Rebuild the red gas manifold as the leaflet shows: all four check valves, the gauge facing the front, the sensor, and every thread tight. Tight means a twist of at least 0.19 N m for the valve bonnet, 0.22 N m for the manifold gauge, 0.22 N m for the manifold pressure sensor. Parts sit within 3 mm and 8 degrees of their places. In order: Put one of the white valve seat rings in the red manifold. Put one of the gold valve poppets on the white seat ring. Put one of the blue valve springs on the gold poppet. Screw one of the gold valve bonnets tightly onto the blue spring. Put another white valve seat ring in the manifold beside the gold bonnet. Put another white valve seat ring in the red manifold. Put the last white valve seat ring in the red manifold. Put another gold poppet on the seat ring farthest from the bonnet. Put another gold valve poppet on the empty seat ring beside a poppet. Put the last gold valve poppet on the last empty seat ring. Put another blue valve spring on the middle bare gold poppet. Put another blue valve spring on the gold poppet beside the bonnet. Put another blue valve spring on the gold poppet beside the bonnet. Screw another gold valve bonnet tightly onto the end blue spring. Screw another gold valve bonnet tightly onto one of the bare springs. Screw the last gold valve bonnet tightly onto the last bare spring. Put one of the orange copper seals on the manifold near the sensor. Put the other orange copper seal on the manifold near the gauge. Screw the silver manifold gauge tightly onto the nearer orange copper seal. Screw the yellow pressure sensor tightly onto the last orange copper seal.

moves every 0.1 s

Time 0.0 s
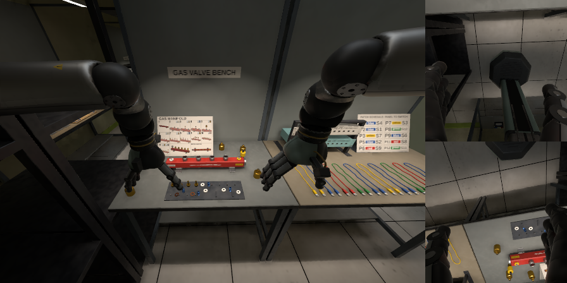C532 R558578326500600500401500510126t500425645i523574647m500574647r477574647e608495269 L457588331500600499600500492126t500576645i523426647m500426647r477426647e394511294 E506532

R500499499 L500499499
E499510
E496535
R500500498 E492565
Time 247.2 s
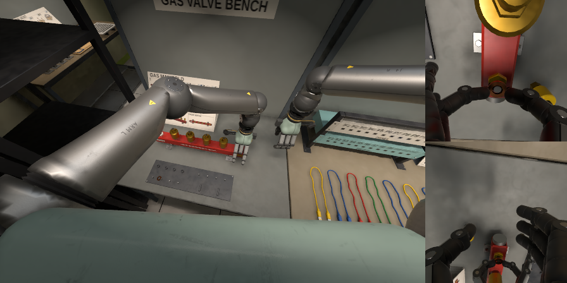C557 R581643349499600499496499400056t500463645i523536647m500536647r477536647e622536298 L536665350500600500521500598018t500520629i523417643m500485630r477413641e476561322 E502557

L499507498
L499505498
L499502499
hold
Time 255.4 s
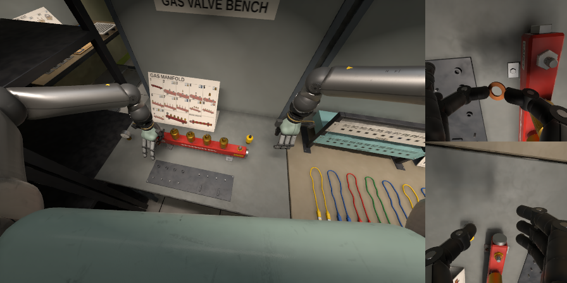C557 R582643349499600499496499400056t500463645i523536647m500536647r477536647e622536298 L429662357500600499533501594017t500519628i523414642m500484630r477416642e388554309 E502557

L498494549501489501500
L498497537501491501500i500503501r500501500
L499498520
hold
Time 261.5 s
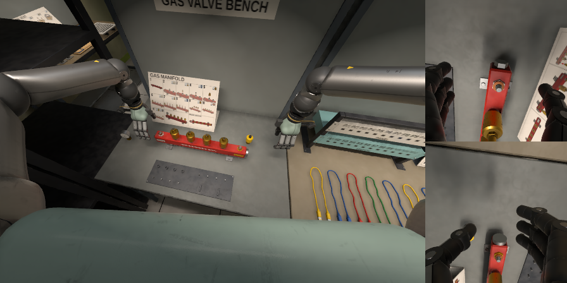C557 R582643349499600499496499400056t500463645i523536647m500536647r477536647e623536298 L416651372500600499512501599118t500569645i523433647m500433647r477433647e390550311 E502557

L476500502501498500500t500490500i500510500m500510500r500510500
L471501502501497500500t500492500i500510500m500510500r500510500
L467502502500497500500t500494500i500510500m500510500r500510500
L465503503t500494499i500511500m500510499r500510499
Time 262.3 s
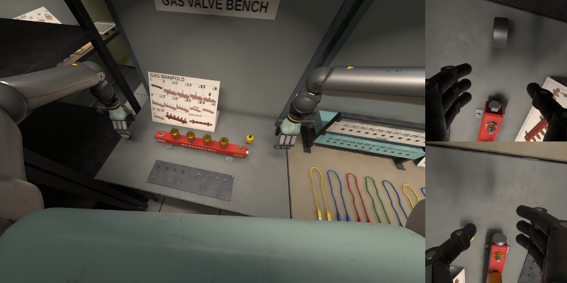C557 R582643349499600499496499400056t500463645i523536647m500536647r477536647e623536298 L387656375500600499505501600075t500552645i523460647m500459647r477459647e387553308 E502557

L468509503501497500500t500490500i500511500m500511500r500511500
L470511502500497500500t500490500i500506500m500511500r500511500
L475511503t500490500i500505500m500505500r500505500
L481510501501499501500t500490500i500505500m500505500r500505500
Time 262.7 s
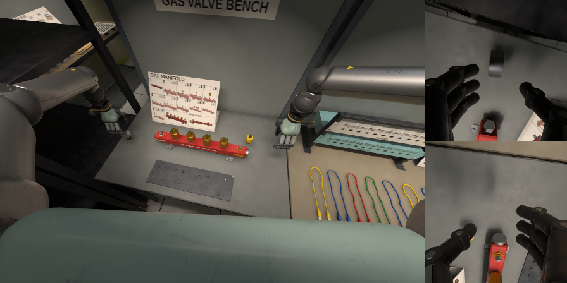C557 R582643349499600499496499400056t500463645i523536647m500536647r477536647e623536298 L374661377500600499501501600054t500541645i523469647m500469647r477469647e391557311 E502557

L487508501501499501500t500490500i500504500
L493504499500499500500t500497500i500501500m500501500r500501500
Lt500496499i500503500m500503500r500503500
Li500501500m500501500r500501500
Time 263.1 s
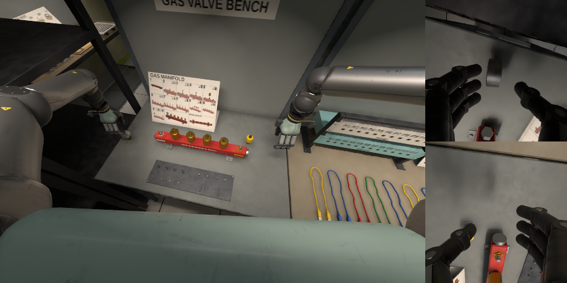C557 R582643349499600499496499400056t500463645i523536647m500536647r477536647e623536298 L372663377500600499500501600045t500534645i523472647m500472647r477472647e393560312 E502557

Lt500495500
Lt500497500i500501500m500501500r500501500
Lt500499500i500499500m500499500r500499500
Lt500499500m500499500r500499500
L502499497t500498500i500499500
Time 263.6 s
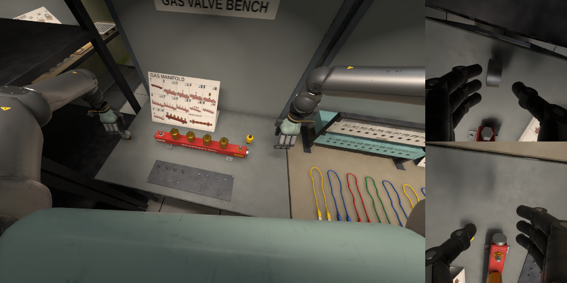C557 R582643349499600499496499400056t500463645i523536647m500536647r477536647e623536298 L372663377500600499500501600042t500531645i523472647m500472647r477472647e393560312 E502557

hold
hold
hold
L500507496
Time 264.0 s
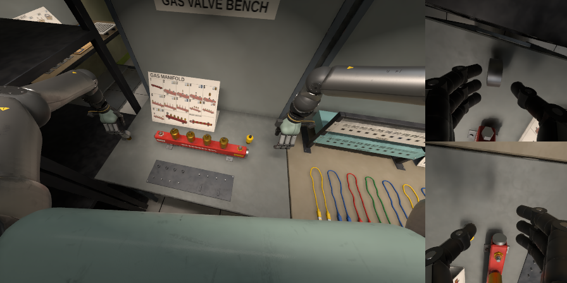C557 R582643349499600499496499400056t500463645i523536647m500536647r477536647e623536298 L372663377500600500500500600041t500530645i523472647m500472647r477472647e392560312 E502557

L500516495500501500500
L501519496
L501517497501501500500
L501513498
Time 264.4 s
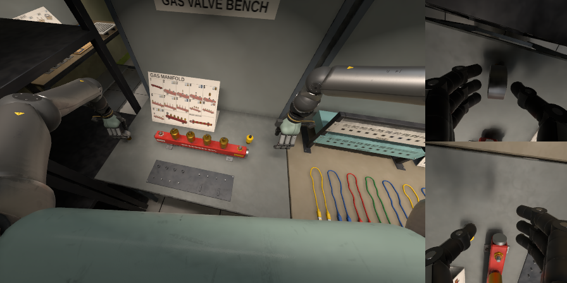C557 R582643349499600499496499400056t500463645i523536647m500536647r477536647e623536297 L371671376500600500501500600041t500530645i523472647m500472647r477472647e394565312 E502557

L501509498
L501504498
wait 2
Lt500498500i500502500m500502500r500502500
L501499498500499500500t500495500i500506500m500505500r500505500
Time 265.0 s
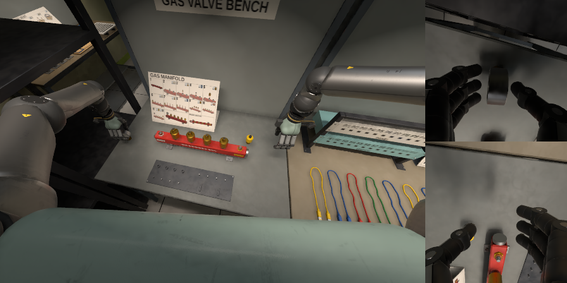C557 R582643349499600499496499400056t500463645i523536647m500536647r477536647e623536298 L371674376500600500501500600040t500529645i523472647m500472647r477472647e395567313 E502557

Lt500492500i500509500m500508500r500508500
L501498498500501500500t500489500i500511500m500510500r500510500
L501498498500501500500t500489500i500506500m500511500r500511500
Lt500495500i500506500m500505500r500505500
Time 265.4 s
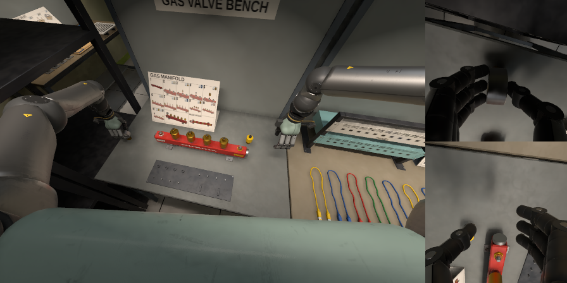C557 R582643349499600499496499400056t500463645i523536647m500536647r477536647e623536298 L371673376500600500502500600021t500521645i523482647m500482647r477481647e396567313 E502557

Lt500499499i500502499m500500499r500501499
Lt500488495i500507497m500505497r500506497
Lt500476489i500512495m500511495r500512495
L501498498500499500500t500470484i500516494m500515494r500516494
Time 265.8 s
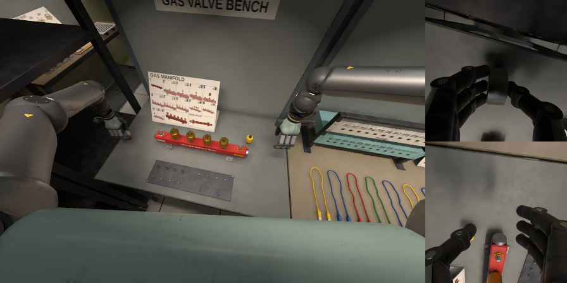C557 R582643349499600499496499400056t500463645i523536647m500536647r477536647e623536298 L372674376500600500501500600019t500519645i523483646m500483646r477482646e396567313 E502557

L501494497t500471485m500515495
L502489497i500516494
L504480497500498501500
L510471497500494500500
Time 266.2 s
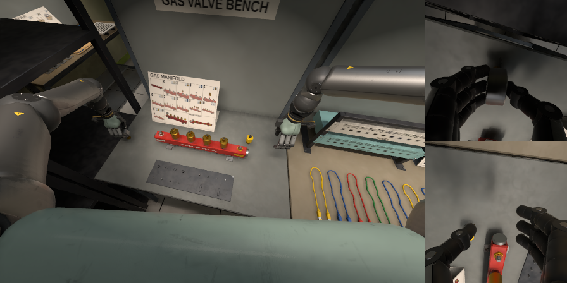C557 R582643348499600499496499400056t500463645i523536647m500536647r477536647e623536297 L372669376500600499499501600018t500518644i523483646m500483646r477482646e393564312 E502557

L524464497500488500500
L538463497500483500500e490476494
L549466498500481500500
L556473498499480499500
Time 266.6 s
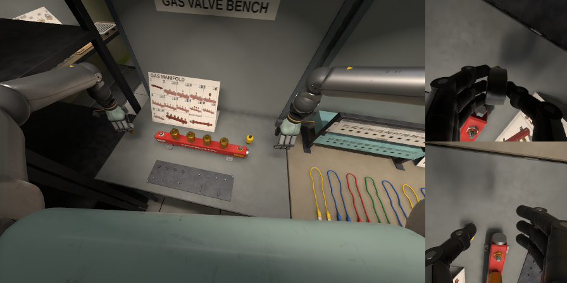C557 R582643349499600499496499400056t500463645i523536647m500536647r477536647e623536298 L387655376499600500477500597018t500518644i523483646m500483646r477482646e387554308 E502557

L560480498499480499500
Re498502502 L562484498500480499500e514491512
L560488497500481500500e518489515
Re498498502 L558491497500481500500e522490516
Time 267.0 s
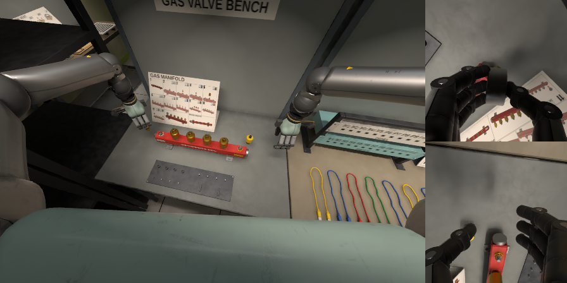C557 R582643349499600499496499400056t500463645i523536647m500536647r477536647e623537297 L413648376500600500449500586018t500518644i523483646m500483646r477482646e391550311 E502557

L549494497499484499500e522497516
L538496498499488499500e520498514
L520499498500493500500e512498509
L506498499
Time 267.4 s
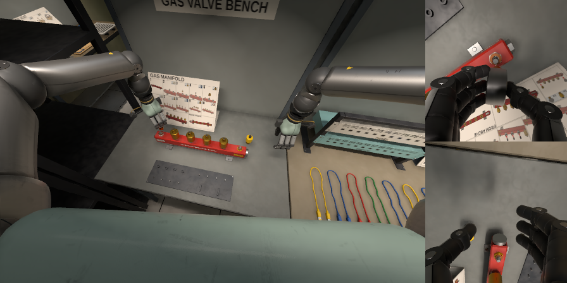C557 R582644349499600499496499400056t500463645i523536647m500536647r477536647e622536298 L429647376499600500434500575018t500518644i523483646m500483646r477482646e397548316 E502557

L500499498500500499500
hold
L498499498
L497501494
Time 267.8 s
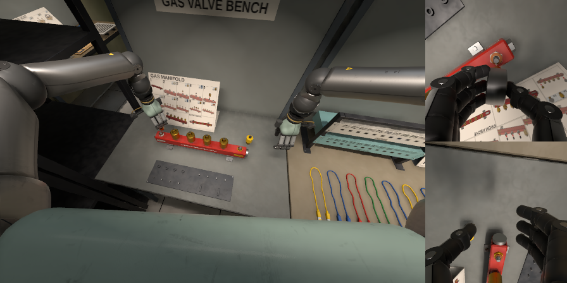C557 R582644349499600499496499400056t500463645i523536647m500536647r477536647e622536298 L430647376500600500434500575018t500518644i523483646m500483646r477482646e398549316 E502557

L494505490
L494508491
L495509493
L498508496
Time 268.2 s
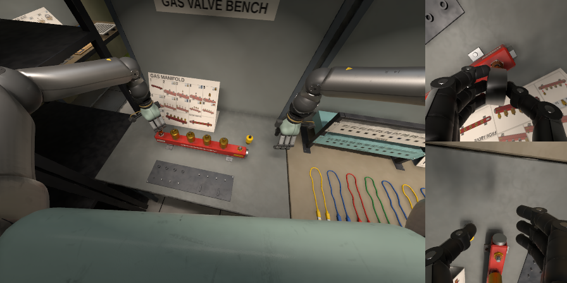C557 R582644349499600499496499400056t500463645i523536647m500536647r477536647e622536298 L427651373500600500434500575018t500518644i523483646m500483646r477482646e395550314 E502557

L500506498
L500504499
L501502499
hold
